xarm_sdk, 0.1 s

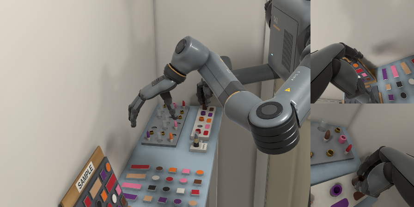R 270 -500 39, 0 0 -100, 40 -92 0, 13, tips 17 31 123, 25 61 124, 6 60 125, -14 42 56. L 514 75 274, 0 0 -100, -100 0 0, 96, tips 17 13 122, 29 -106 123, 6 -107 125, -18 -107 121. Base. Camera 552 1168 821, -4 -91 -42, -100 6 -4
right.set_servo_cartesian([270.4, -500.4, 39.5, -179.8, -0.2, 23.4])
right.set_gripper_position(113)
right.move_thumb(16.8, 31.4, 123.3)
right.move_index(24.8, 61.2, 124.3)
right.move_middle(5.6, 60.1, 124.9)
right.move_ring(-13.5, 42.5, 56.2)
left.set_servo_cartesian([513.8, 75.2, 273.6, 180.0, 0.0, -90.0])
left.set_gripper_position(850)
left.move_thumb(16.9, 12.6, 122.0)
left.move_index(29.1, -106.0, 123.5)
left.move_middle(5.6, -106.9, 124.6)
left.move_ring(-18.0, -107.0, 121.0)
base.move(0.0, 0.0, 0.0)

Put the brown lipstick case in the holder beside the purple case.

right.set_servo_cartesian([271.0, -499.7, 34.4, -179.9, -0.2, 23.5])
right.set_gripper_position(0)
right.move_thumb(17.1, 41.0, 120.5)
right.move_index(24.8, 57.2, 123.2)
right.move_middle(5.6, 54.3, 122.3)
right.move_ring(-13.4, 42.1, 56.8)
left.set_servo_cartesian([514.0, 75.4, 273.5, 180.0, 0.0, -90.0])
